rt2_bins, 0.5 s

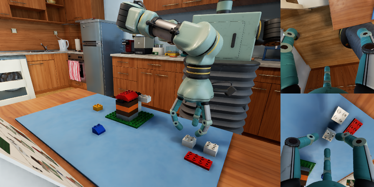R 512 -91 817, 0 -1 -100, 95 -33 0, 46, tips 0 -31 147, 26 15 147, -26 15 147. L 497 302 1009, 0 0 -100, 0 -100 0, 142, tips 0 82 147, 71 -41 147, -71 -41 147. Base. Camera 945 -98 1050, -90 -32 -31, -34 94 0

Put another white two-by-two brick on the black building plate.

0 128 128 128 128 128 128 172 128 128 128 128 128 128 128 128 128 128 128 128 128 128 128 0 128 128 128 128 128 128 128 128 128 128 128 128
